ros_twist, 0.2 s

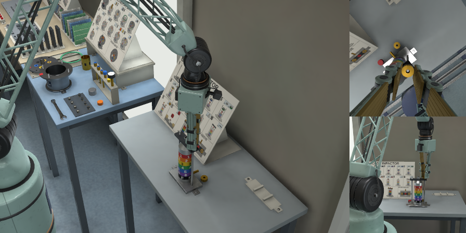R 625 -271 1083, 0 0 -100, -73 -69 0, 26. Camera 6 -1200 2047, 40 68 -61, 86 -51 0

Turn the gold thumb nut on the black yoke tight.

twist: {linear: {x: -0.001, y: 0.001, z: -0.001}, angular: {x: 0.00, y: 0.00, z: -1.49}}
gripper: {position: 0.015}
